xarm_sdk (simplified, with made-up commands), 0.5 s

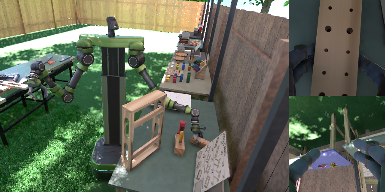R 451 -473 1168, 39 41 -82, -77 63 -5, 55, tips 0 -37 145, 12 35 146, -12 36 147. L 478 774 816, 24 36 -90, 84 -54 1, 53, tips 0 35 144, 12 -36 146, -12 -36 146. Base. Camera 1721 216 1867, -89 5 -46, 3 100 6
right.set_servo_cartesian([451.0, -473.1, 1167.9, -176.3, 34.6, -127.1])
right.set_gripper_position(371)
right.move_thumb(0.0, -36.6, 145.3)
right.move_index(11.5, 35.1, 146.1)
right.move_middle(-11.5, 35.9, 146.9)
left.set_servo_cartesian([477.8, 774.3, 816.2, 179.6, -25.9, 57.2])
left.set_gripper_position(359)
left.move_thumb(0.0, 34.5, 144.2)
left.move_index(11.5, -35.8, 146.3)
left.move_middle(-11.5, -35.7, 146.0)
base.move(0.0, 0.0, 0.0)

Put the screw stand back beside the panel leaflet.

right.set_servo_cartesian([451.2, -473.2, 1167.7, -176.3, 34.7, -127.1])
right.set_gripper_position(373)
right.move_thumb(0.0, -36.4, 144.6)
right.move_index(11.5, 35.5, 146.2)
right.move_middle(-11.5, 35.8, 147.0)
left.set_servo_cartesian([478.1, 775.6, 806.5, 180.5, -27.9, 56.8])
left.set_gripper_position(260)
left.move_thumb(0.0, 0.6, 132.5)
left.move_index(11.5, -5.7, 137.9)
left.move_middle(-11.5, -5.7, 137.8)
base.move(0.1, 0.0, 0.0)
